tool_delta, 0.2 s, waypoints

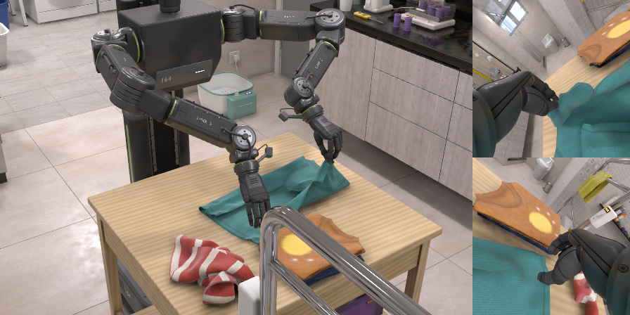R 55 895 1244, 2 100 -5, 36 -5 -93, 46, tips 12 10 104, 18 68 105, 3 68 105, -10 69 102, -23 70 92. L 251 843 1454, 15 97 -17, -64 22 74, 0, tips 13 -36 104, 18 -46 106, 3 -43 105, -10 -39 102, -23 -41 91. Base. Camera 1776, 0 50 87, 100 1 0

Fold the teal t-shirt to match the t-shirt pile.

R505498499503500497501t500500500i500500500m500499500r500500500l500499500 L500502500501500500501t503480490i499513495m500505497r500500500 B500500500
